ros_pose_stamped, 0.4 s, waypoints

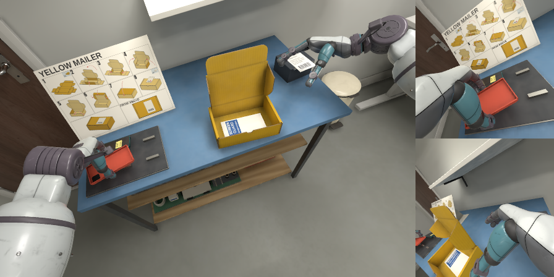R 843 -221 936, -11 82 -56, 99 13 0, 119, tips 21 -14 152, 30 129 154, 5 130 154. L 793 499 859, 1 0 -100, -98 -22 -1, 70, tips 22 -13 153, 30 -104 155, 6 -104 155. Base. Camera 377 206 1426, 55 -8 -83, -33 -94 -12
right_pose: {position: {x: 0.8433, y: -0.2214, z: 0.9357}, orientation: {x: -0.580, y: -0.665, z: -0.310, w: 0.353}}
right_gripper: {position: 0.1190}
right_thumb: {thumb_x: 0.0213, thumb_y: -0.0140, thumb_z: 0.1518}
right_index: {index_x: 0.0301, index_y: 0.1292, index_z: 0.1535}
right_middle: {middle_x: 0.0054, middle_y: 0.1299, middle_z: 0.1542}
left_pose: {position: {x: 0.7925, y: 0.4989, z: 0.8593}, orientation: {x: -0.781, y: 0.625, z: -0.005, w: 0.005}}
left_gripper: {position: 0.0705}
left_thumb: {thumb_x: 0.0217, thumb_y: -0.0133, thumb_z: 0.1532}
left_index: {index_x: 0.0295, index_y: -0.1039, index_z: 0.1547}
left_middle: {middle_x: 0.0057, middle_y: -0.1044, middle_z: 0.1547}
base: {forward: 0.0000, left: 0.0000, turn_left: 0.000}

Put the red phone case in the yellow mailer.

right_pose: {position: {x: 0.8431, y: -0.2216, z: 0.9355}, orientation: {x: -0.580, y: -0.665, z: -0.310, w: 0.353}}
right_thumb: {thumb_x: 0.0213, thumb_y: -0.0137, thumb_z: 0.1512}
right_index: {index_x: 0.0302, index_y: 0.1295, index_z: 0.1534}
right_middle: {middle_x: 0.0055, middle_y: 0.1301, middle_z: 0.1541}
left_pose: {position: {x: 0.7698, y: 0.4135, z: 0.9037}, orientation: {x: -0.764, y: 0.646, z: -0.002, w: 0.003}}
left_gripper: {position: 0.0555}
left_thumb: {thumb_x: 0.0227, thumb_y: -0.0318, thumb_z: 0.1513}
left_index: {index_x: 0.0295, index_y: -0.0921, index_z: 0.1539}
left_middle: {middle_x: 0.0058, middle_y: -0.0976, middle_z: 0.1538}
base: {forward: -0.0001, left: 0.0000, turn_left: 0.000}
